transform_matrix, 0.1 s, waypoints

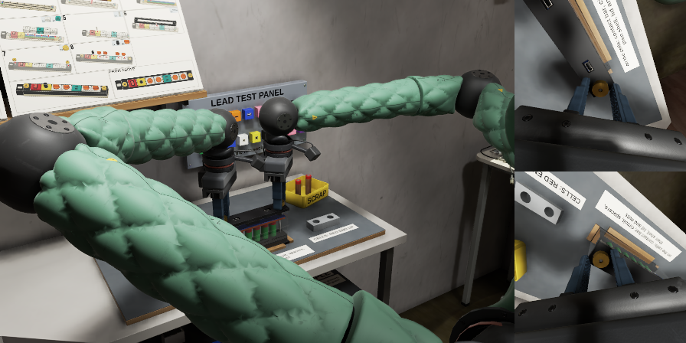R 736 -97 126, 0 0 -100, -59 80 0, 33. L 761 55 126, 0 0 -100, -61 79 0, 33. Camera -71 626 656, 72 -58 -39, -64 -77 -3
right matrix: -0.804 -0.594 -0.002 0.736 -0.594 0.804 0.003 -0.097 0.000 0.003 -1.000 0.126; gripper: 0.033
left matrix: -0.790 -0.614 0.001 0.761 -0.614 0.790 0.005 0.055 -0.004 0.004 -1.000 0.126; gripper: 0.033

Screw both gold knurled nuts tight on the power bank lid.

right matrix: -0.672 -0.741 0.001 0.735 -0.741 0.672 0.001 -0.096 -0.001 0.000 -1.000 0.126
left matrix: -0.654 -0.757 0.002 0.760 -0.757 0.654 -0.001 0.055 -0.001 -0.003 -1.000 0.126
